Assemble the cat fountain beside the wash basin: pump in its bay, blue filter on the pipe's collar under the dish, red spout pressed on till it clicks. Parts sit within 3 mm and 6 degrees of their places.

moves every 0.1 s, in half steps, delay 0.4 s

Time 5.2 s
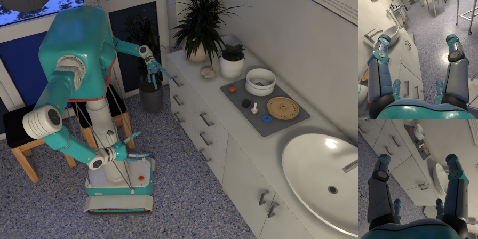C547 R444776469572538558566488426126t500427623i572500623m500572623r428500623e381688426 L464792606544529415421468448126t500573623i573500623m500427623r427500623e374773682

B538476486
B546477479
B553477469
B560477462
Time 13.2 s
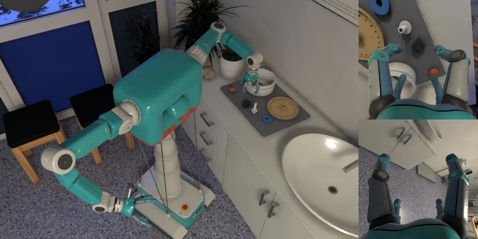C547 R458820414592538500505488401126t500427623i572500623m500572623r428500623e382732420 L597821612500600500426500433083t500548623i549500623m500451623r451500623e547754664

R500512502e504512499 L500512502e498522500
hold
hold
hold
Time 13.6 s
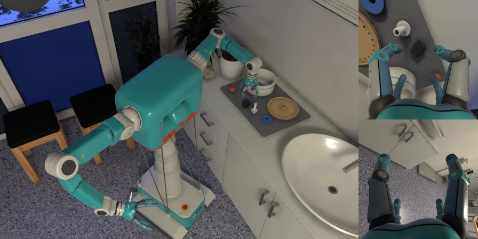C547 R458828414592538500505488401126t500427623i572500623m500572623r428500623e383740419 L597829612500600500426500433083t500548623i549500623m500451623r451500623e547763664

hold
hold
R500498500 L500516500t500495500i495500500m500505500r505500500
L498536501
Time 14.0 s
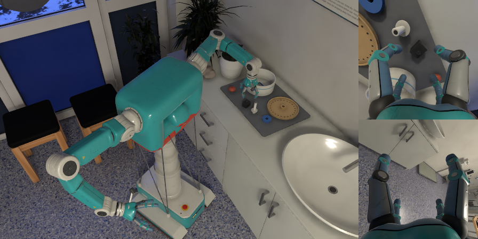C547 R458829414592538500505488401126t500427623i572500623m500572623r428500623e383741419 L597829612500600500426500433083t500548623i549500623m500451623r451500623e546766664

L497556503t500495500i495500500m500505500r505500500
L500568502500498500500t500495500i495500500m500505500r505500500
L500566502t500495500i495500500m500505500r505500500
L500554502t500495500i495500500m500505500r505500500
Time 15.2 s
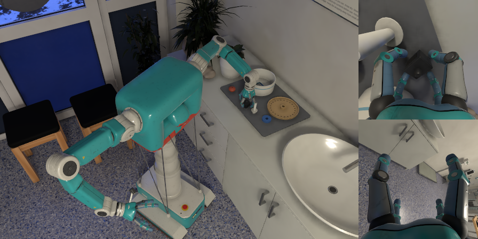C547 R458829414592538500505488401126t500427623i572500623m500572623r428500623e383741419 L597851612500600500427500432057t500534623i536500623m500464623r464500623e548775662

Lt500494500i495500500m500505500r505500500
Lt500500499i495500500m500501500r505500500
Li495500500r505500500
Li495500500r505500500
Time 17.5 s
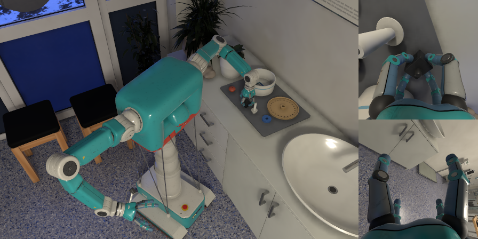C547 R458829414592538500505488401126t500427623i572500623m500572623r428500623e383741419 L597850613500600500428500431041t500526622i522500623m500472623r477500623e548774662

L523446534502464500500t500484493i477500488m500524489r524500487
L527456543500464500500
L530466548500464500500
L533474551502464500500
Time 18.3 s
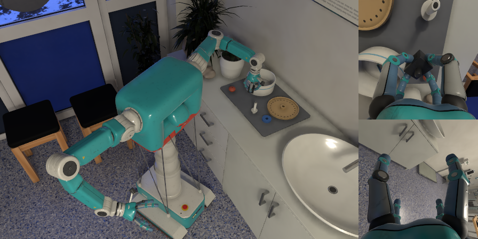C547 R458829414592538500505488401126t500427623i572500623m500572623r428500623e383741419 L604828623499600499467499405040t500526622i521500623m500472623r478500623e544766665

L536498556502464500500
L538498556502464500500
L536498556502464500500
L536498556500464500500
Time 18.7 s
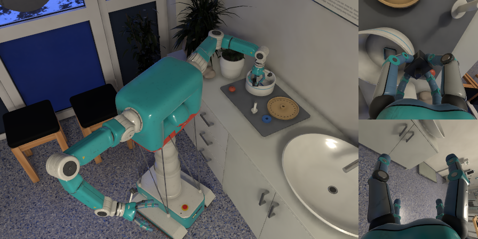C547 R458829414592538500505488401126t500427623i572500623m500572623r428500623e383741419 L612825635499600499495499400040t500526622i521500623m500472623r478500623e546766664

L533498551500468500500e522506487
L527500543502472500500e522506487
L518508529502482500500e515508489
L509514514502490500500
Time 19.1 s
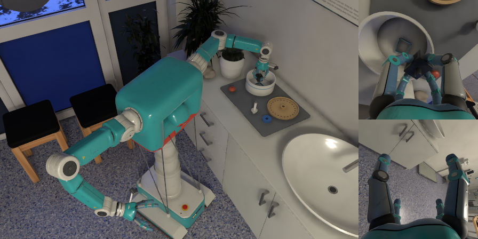C547 R458829414592538500505488401126t500427623i572500623m500572623r428500623e383741419 L620825648498600499522500402040t500526622i521500623m500472623r478500623e550766662

L503510505
hold
L500496500500500498500
hold
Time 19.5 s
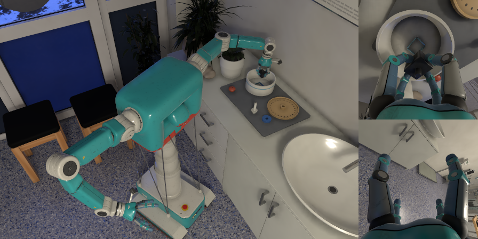C547 R458829414592538500505488401126t500427623i572500623m500572623r428500623e383741419 L627826657497600499542500409040t500526622i521500623m500472623r478500623e555767659

hold
L498520501
L496544501
L496562501499500498500
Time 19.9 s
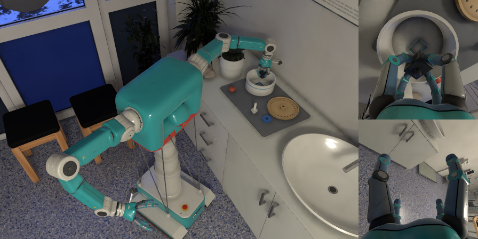C547 R458829414592538500505488401126t500427623i572500623m500572623r428500623e383741419 L627828657498600499543501410040t500526622i521500623m500472623r478500623e556768659

L496568499
L498554500500500498500t500484492i477501488r524501488
L500534500
L500516500
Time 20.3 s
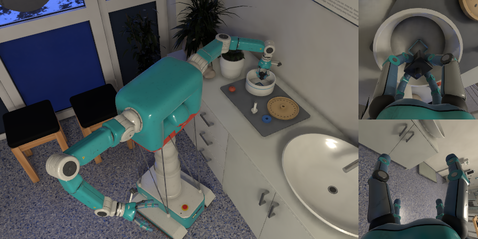C547 R458829414592538500505488401126t500427623i572500623m500572623r428500623e383741419 L627833658498600500543501410040t500526622i521500623m500472623r478500623e556770658

hold
hold
hold
L498498500
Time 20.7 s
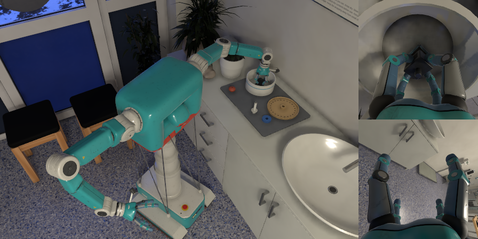C547 R458829414592538500505488401126t500427623i572500623m500572623r428500623e383741419 L626845658499600499543500410040t500526622i521500623m500472623r478500623e556776657

L498502501
L498506501
L498506501
L498506500
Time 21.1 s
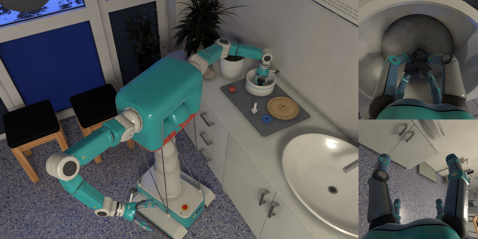C547 R458829414592538500505488401126t500427623i572500623m500572623r428500623e383741419 L627846658499600499543500410040t500526622i521500623m500472623r478500623e556777657

L500506500
L500508500
L500508500
L500504500
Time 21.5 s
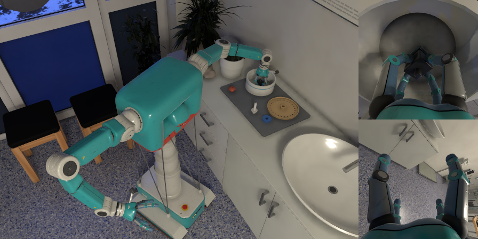C547 R458829414592538500505488401126t500427623i572500623m500572623r428500623e383741419 L626847658499600499543500410040t500526622i521500623m500472623r478500623e555777657

Lt500484493i478501489m501525489r523501489
hold
hold
Lt500492497i488501495m500513495r512501495
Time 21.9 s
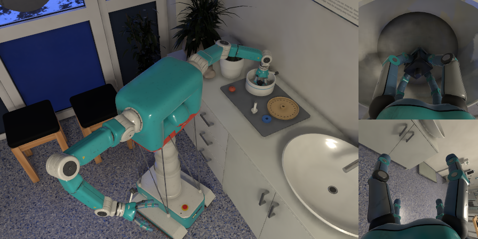C547 R458829414592538500505488401126t500427623i572500623m500572623r428500623e383741419 L626849658499600499544500410040t500526622i521500623m500472623r478500623e556779656

Lt500500499i499500500m500501500r501500500
Lt500501500i501500500m500499500r499500500
Lt500502500i503500500m500497500r498500500
Lt500503500i503500500m500497500r497500500
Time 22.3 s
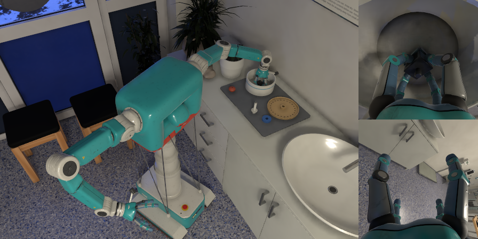C547 R458829414592538500505488401126t500427623i572500623m500572623r428500623e383741419 L626849658499600499544500410040t500526622i521500623m500472623r478500623e556779656

Lt500507501i511500500m500494500r489500500
Lt500507501m500495500
Lt500504501m500497500r492500500
hold
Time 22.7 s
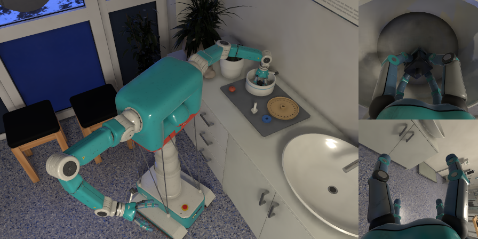C547 R458829414592538500505488401126t500427623i572500623m500572623r428500623e383741419 L626849658499600499544500410044t500528622i523500623m500470623r476500623e556779656

hold
hold
hold
L498476500
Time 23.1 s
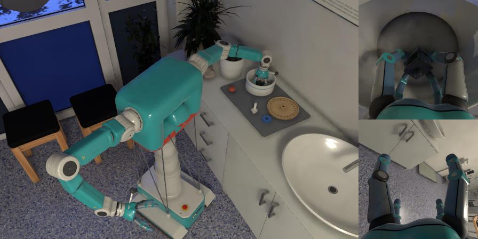C547 R458829414592538500505488401126t500427623i572500623m500572623r428500623e383741419 L626849658499600499544500410056t500535623i533500623m500465623r466500623e556779656

L498454500502500499500
R498498500 L499436498507500489500e476466523
L497428493512500482500e463462528
L492432482516500475500
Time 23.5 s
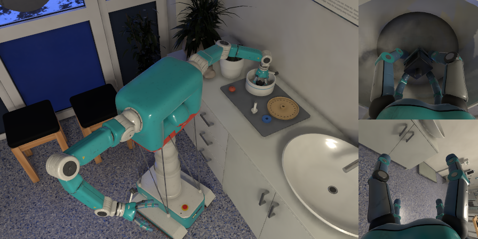C547 R458829414592538500505488401126t500427623i572500623m500572623r428500623e383741419 L626849658499600499544500410056t500535623i534500623m500465623r465500623e556779656

L489444469517500471500
L483460457517500469500
L482470446517500469500
L481480442515500469500
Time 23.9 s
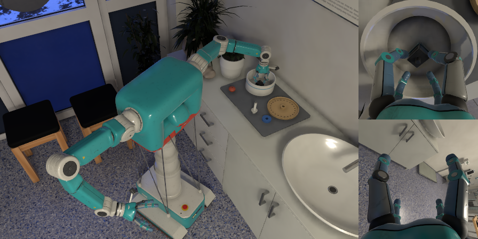C547 R458829414592538500505488401126t500427623i572500623m500572623r428500623e383741419 L626837657506600504544501410056t500535623i534500623m500465623r465500623e551772661

L479488440514500466500
L478494435510502467500
L475498429504502472500
L475498422496502489500
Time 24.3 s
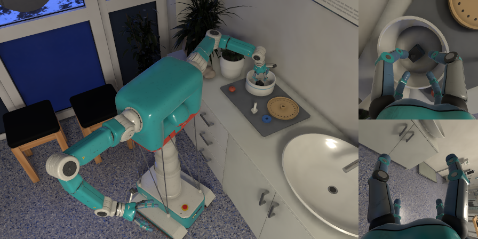C547 R458829414592538500505488401126t500427623i572500623m500572623r428500623e383741419 L623828650526595516544503410056t500535623i534500623m500465623r465500623e541766666

L476498418488502506500
L480498426483502519500
L482498436482502527500
L483498441482502533500
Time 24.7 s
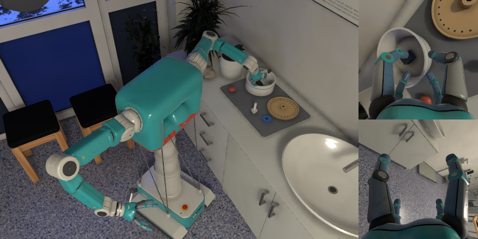C547 R458829414592538500505488401126t500427623i572500623m500572623r428500623e383741419 L618826634550583524544499410056t500535623i534500623m500465623r465500623e536770667

L483498441484500535500
L484498437486500534500
L485498439488500534500
L486498445490500533500
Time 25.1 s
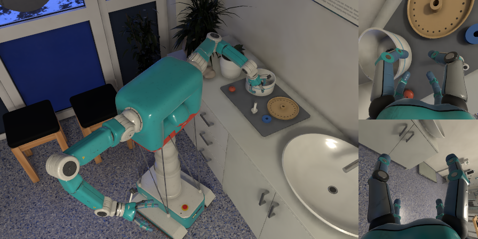C547 R458829414592538500505488401126t500427623i572500623m500572623r428500623e383741419 L613826618541590514543494410056t500535623i534500623m500465623r465500623e543771664

L487500452491500529500
L491508467495500519500
L495512485498500510500
L497508495499500504500
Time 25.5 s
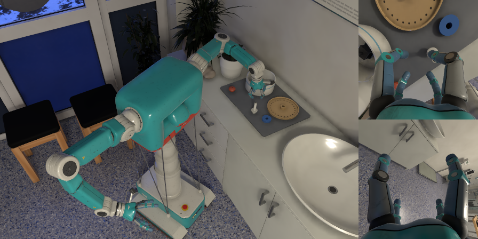C547 R458829414592538500505488401126t500427623i572500623m500572623r428500623e383741419 L609826604516599504544496410056t500535623i534500623m500465623r465500623e555769659

hold
hold
hold
L500514502t500495500i495500500m500505500r506500500
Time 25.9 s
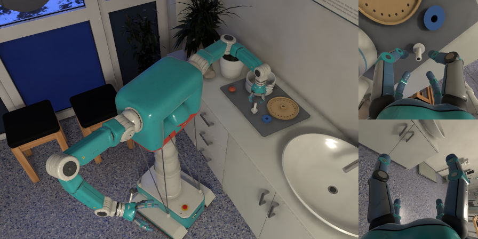C547 R458829414592538500505488401126t500427623i572500623m500572623r428500623e383741419 L607828597501600501544500410056t500535623i534500623m500465623r465500623e562769654

L500530502
L502540500498500501500t500495500i495500500m500505500
L502544500t500495500i495500500m500505500r506500500
L500544502t500495500i495500500m500505500r506500500
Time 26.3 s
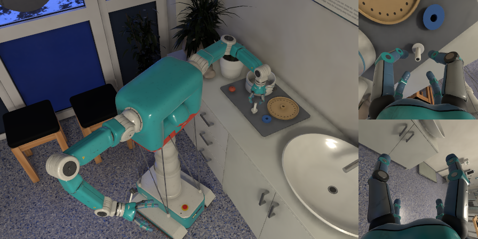C547 R458829414592538500505488401126t500427623i572500623m500572623r428500623e383741419 L607829597501600501544500410056t500535623i534500623m500465623r465500623e562769654

L498540500t500495500i495500500m500505500r506500500
L498530500t500495500i495500500m500505500r506500500
L500520500t500495500i495500500m500505500r506500500
L500510500t500495500i495500500m500505500r506500500
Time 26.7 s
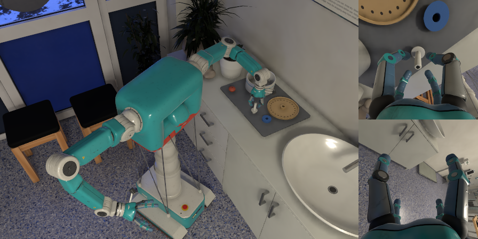C547 R458829414592538500505488401126t500427623i572500623m500572623r428500623e383741419 L607837597500600500544500410045t500529623i529500623m500470623r471500623e562774653

Lt500495500i495500500m500505500r506500500
Lt500495500i495500500m500505500r506500500
Lt500495500i495500500m500505500r506500500
L500498502t500495500i495500500m500505500r506500499
